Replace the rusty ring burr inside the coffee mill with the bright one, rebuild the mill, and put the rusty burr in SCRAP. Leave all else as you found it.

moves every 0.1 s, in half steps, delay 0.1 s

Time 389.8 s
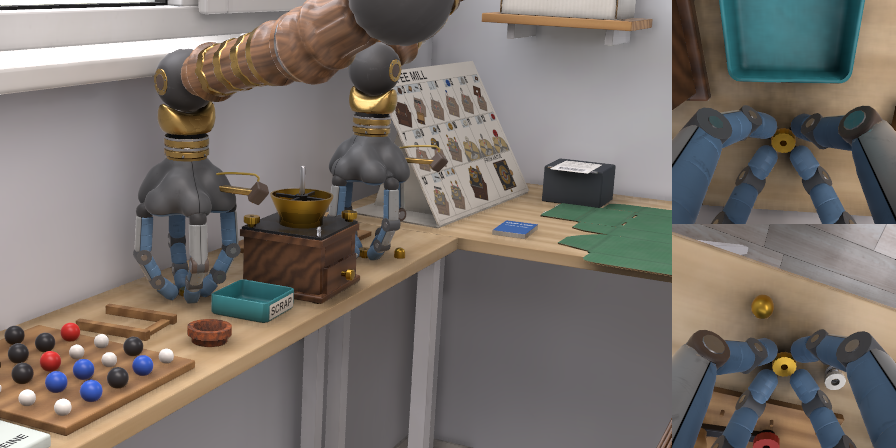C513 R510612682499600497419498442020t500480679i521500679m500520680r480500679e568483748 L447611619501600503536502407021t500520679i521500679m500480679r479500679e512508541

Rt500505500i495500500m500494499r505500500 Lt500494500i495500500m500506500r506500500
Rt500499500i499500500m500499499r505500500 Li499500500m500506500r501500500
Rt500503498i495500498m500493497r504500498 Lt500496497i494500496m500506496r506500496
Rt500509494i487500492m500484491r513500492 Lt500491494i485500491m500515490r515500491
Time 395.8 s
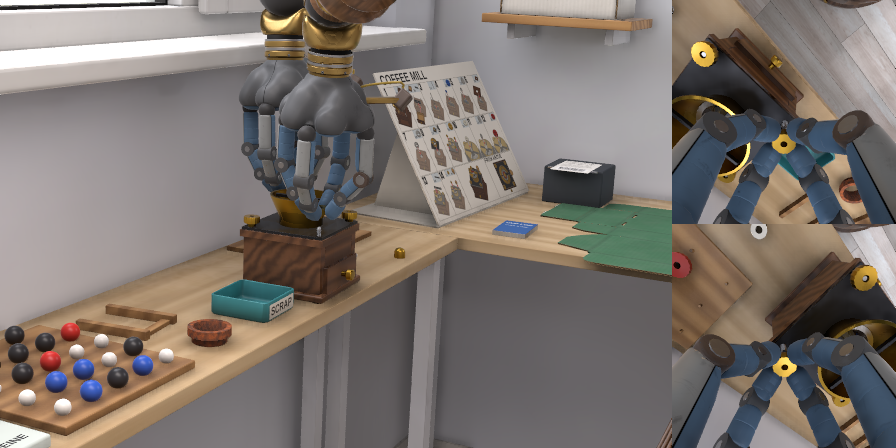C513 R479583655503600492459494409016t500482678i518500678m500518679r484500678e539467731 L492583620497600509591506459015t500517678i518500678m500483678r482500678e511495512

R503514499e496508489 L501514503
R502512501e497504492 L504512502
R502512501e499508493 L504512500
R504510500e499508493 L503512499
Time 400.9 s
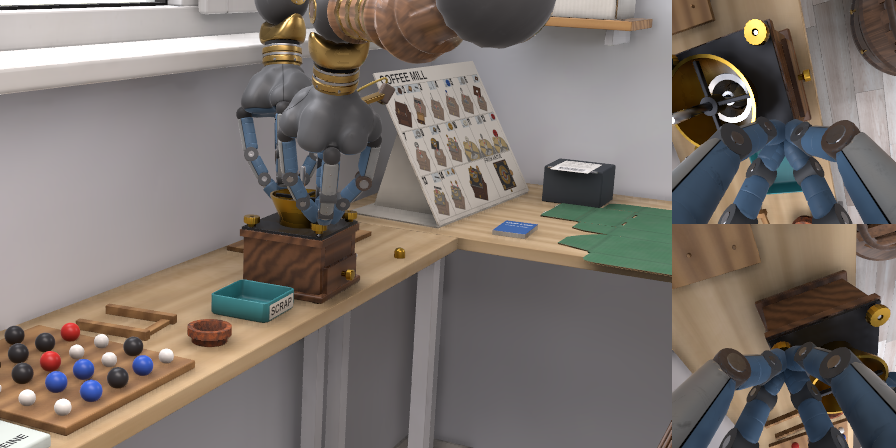C513 R478583655504596474479475406000t500493678i511502680m500510681r489501681e550477736 L493584620495596528598511481004t500514681i511502681m500490680r492503678e525501502

R510512498504590473500 L495512502496592527500i492500495r504495498
R509512495504590473500e510524489 L493512501496592527500t500494496m500506496e414420511
R509512495504592473500m500473488e510522489 L493510501495590529500r503494499e415418518
R509512495504592473500e512526488 L493510501495590529500i492500496r502493499
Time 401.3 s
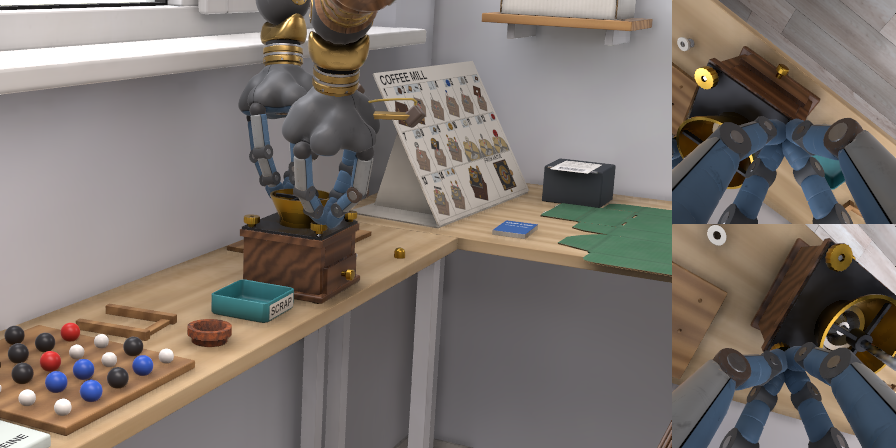C513 R478584656504597474419488442000t500493678i511502680m500510683r489502681e553482735 L493584620495596528560525424005t500514680i511502680m501489680r493502677e507484503

R511512494504590473500t500513493m500473487e512528488 L495508502495592529500t500491496i489500494m500510494r506495498
R511512494502592472500m500472485e513530486 L494508504495594529500t500487493i482499490m500518490r513496493
R512512492502594472500e513530486 L496508505496596527500t500484492i478499487m500522487r517497491
R510512492502594472500e514532484 L495508506496596527500r517498490
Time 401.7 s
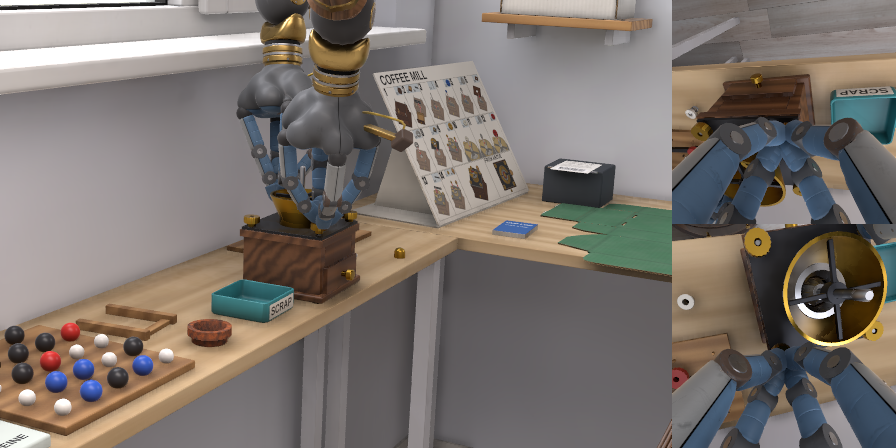C513 R478584656504597475400504500000t500492679i511501680m501510684r489502681e556486734 L493584619495596527499527404004t500513679i510501680m501489680r493501677e491464510

R510512489502594472500e515532483 L497508507495596529500t500484492
R510512489502596472500e514532480 L496508509495596529500r518499490
R510512489502596472500e516532479 L494508508496596527500m500523486r518499489
R508512488502594472500m499473485e516534479 L496508509496596527500t500484491i478500487r519499489
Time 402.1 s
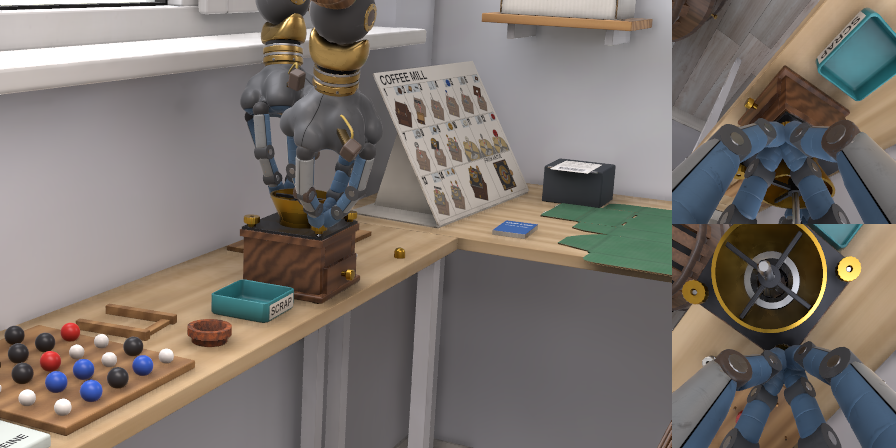C513 R478583656505597475435522572000t500492680i511500680m501509683r489502681e559492732 L493584619495596527425514436004t500512680i510500680m501488680r493500678e478446526

R508512488503592475500e515534478 L495508511498594528500
R508512488503592475500e515532476 L495508511498592528500i478500487r519500489e478458576
R508512488501592474500t500509495i486500492m499482491r517499491e516532474 L494508513496592527500e490484546
R508510488501590474500t500504497i494499496m498490495r509498495e516532474 L496506514496592527500t500484491e497502521
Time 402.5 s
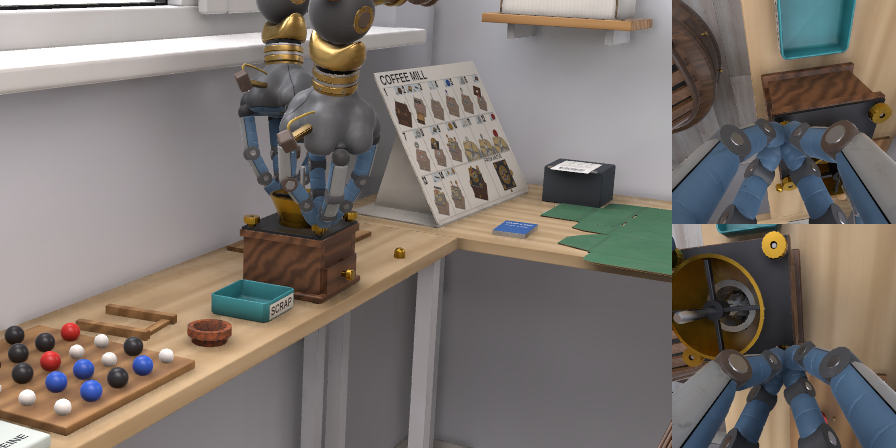C513 R478583656505597474501526597000t500491680i512500680m501509683r489501681e562498728 L492584619495596526400495499004t500511680i510500680m501488681r493500679e473434540

R508502488500566480500t500504497e510522483 L499498513500568520500e501506498
R506490492500530491500i493499496m497491494 L500486513502530510500m499524486e504508478
R505486494498484504500i493499496m497489494 L501482512503484497500e511526457
R506488496494438517500r508499495 L504484511506440483500
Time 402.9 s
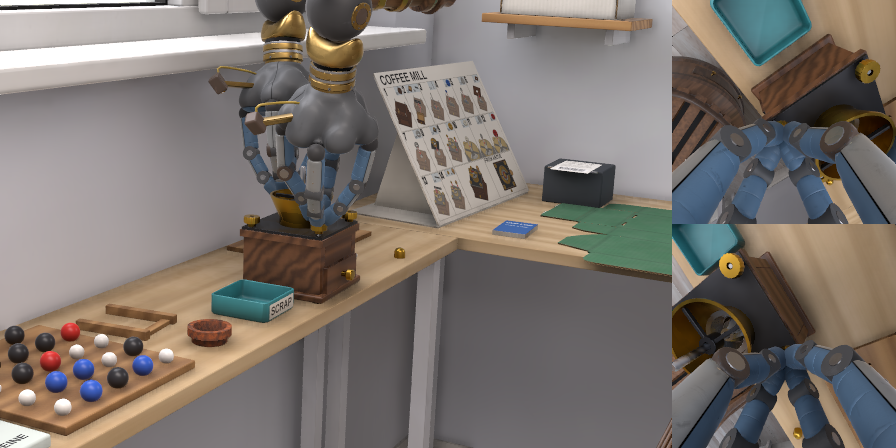C513 R479582655505597475516524596002t500491679i512501680m500512684r489501681e563499728 L491582620494596527401491513004t500511680i509500680m501488681r493500679e474436535

R506492496494420522500t500504497m498487494 L507494503506422478500
R503498499498450514500m498491492e486482507 L504498500504450486500t500486492i480500488m500522487r517500490
R503500499498484504500m499492493 Lt500492496i490499494m500512494r508499496
Ri494499497r508500496 Lt500495497i493499496m500509495r504499497
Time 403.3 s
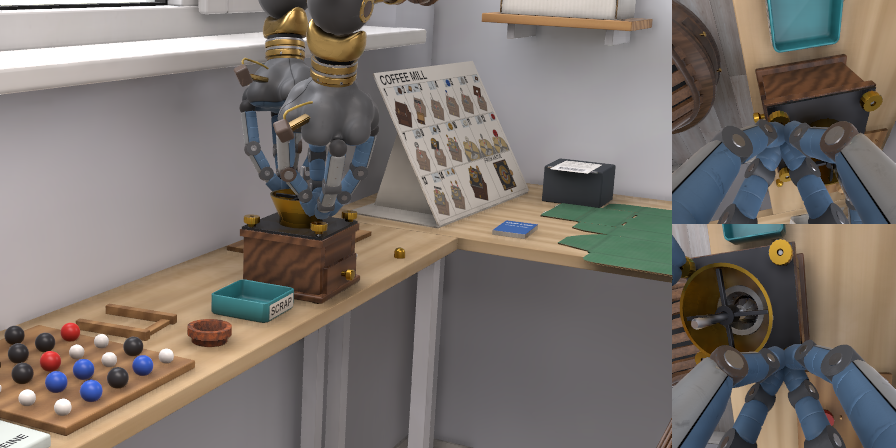C513 R479581655505596474476527593001t500490679i512500680m500510681r488500681e562496730 L492581620495596528403502476005t500512680i510500681m500487682r492500679e479445524

Lm501509495
R504498502500500500500r508500496 L502498501500500500500r505498497
Rt500504498i495500497 Lm501509495
R503498499500488504500 L504498500501488498500t500495497r505498498
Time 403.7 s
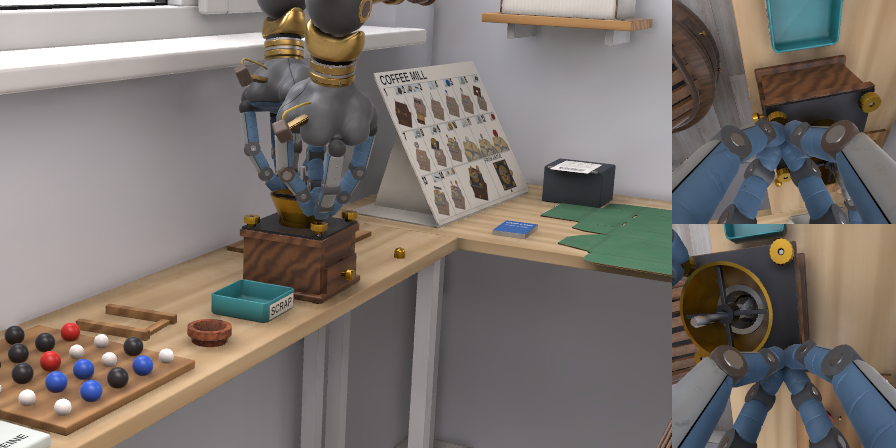C513 R479581655506596474476527593001t500490679i512500680m500510681r488500681e562496730 L492581620495596528403502476006t500512680i510500681m501487681r492499679e479445524

R500500500499460513500r507500496 L504502500501460489500m501509495r505498497
R499500502497432521500m500493496e484478510 L503500499503432479500
R503494503497414525500 L499494497504414473500t500495497r504499497
R504482506498408528500r507499496e485466522 L499484497501408470500
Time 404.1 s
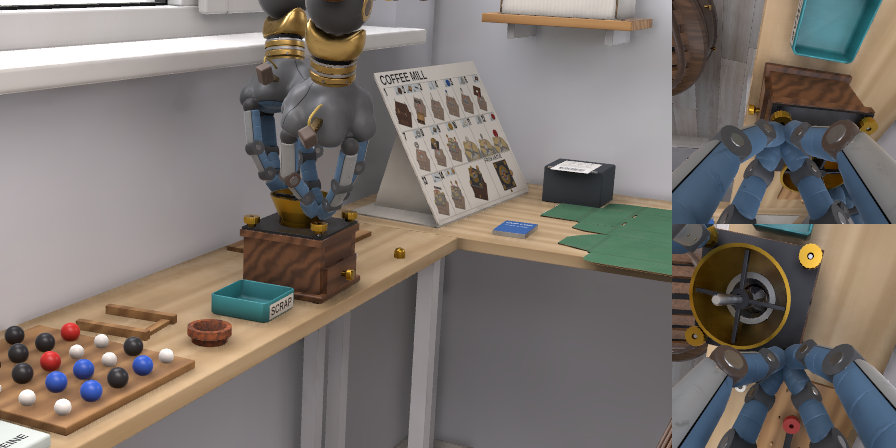C513 R479581655504597474433521571001t500490679i512500680m500511681r488500680e560492733 L492581620496596527426515434006t500512680i510500681m501487681r492499679e486456514

R506474507501406531500e487462527 L500476496497406468500m502509495
R505470509502404534500e490458531 L501470494495406467500t500496497i493500496
R507470510505404533500m500493496r507500496e491458529 L501470494495406469500m502508495
R507470510506406529500t500503497e488456525 L500472496494406471500
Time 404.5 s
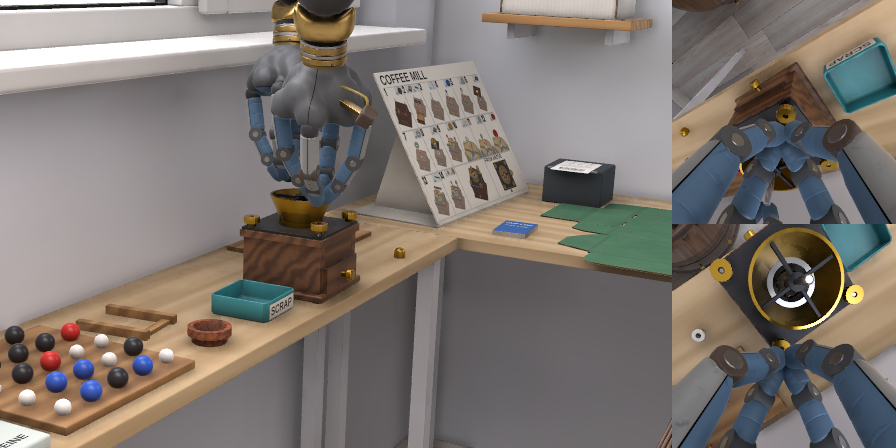C513 R479574657496597477400495497001t500490679i512500680m500510680r488500680e558483740 L491574618503597523504523403007t500513680i510500680m501487681r492499678e495468505

R505476504505404527500i495500497e482456520 L499480497494406471500r504499498e536552488
R503486503505418522500e483464512 L499488497493420477500e529544494
R503494503504458511500r506500496e489482504 L501494498496458489500
Rm500494496
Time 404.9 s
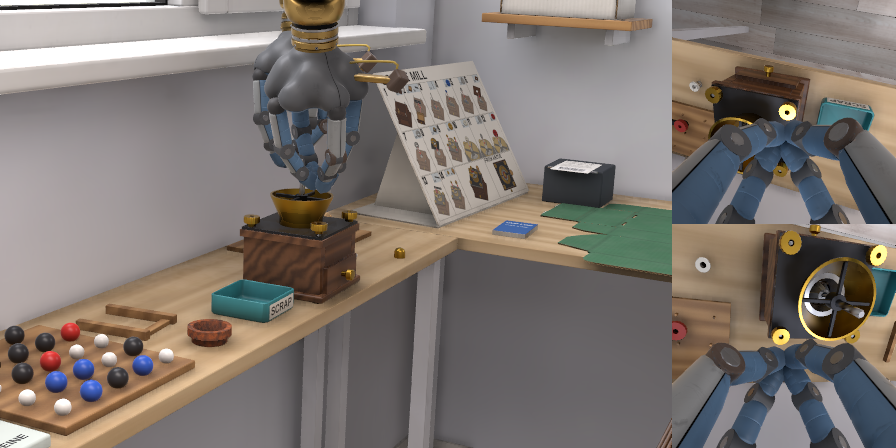C513 R480571658494597478414484452001t500489678i512500679m500510680r488500680e556475744 L491571617506597522550516415007t500513679i510500680m501487681r492499678e502477502

L502498501500500500500r503499498
Rr506500497
Rt500499500i499500500m500499499r501500500 Li494500496
R503502499499486502500 L504502502498486499500
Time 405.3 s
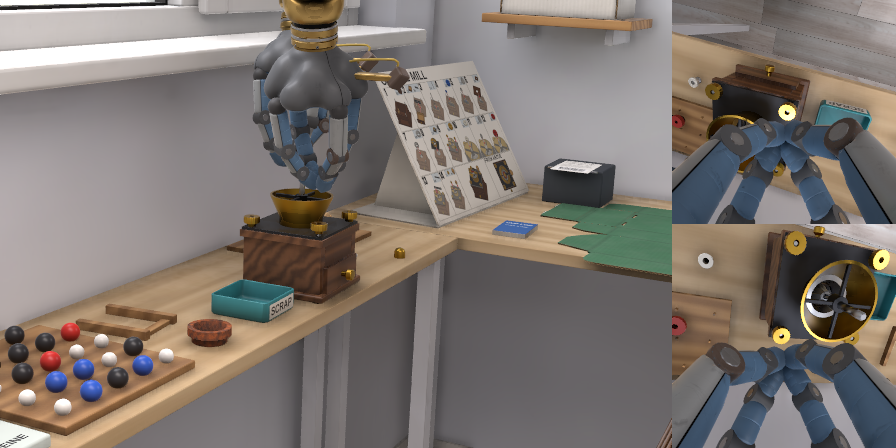C513 R480571658495597478414484451003t500489678i513500680m500511680r487500680e556475744 L491571617506597522552516416006t500513679i510500680m501487680r491499678e502477502

R501508498500450509500r502500499 L505508504499450493500m501507496
R502514496503422512500i497500499m501498499r503500499e467466491 L505514504499422488500
R500518496501416512500e459464483 L506520505501416489500t500496497
R498522495498418508500r503501499e465480475 L506526505503420493500
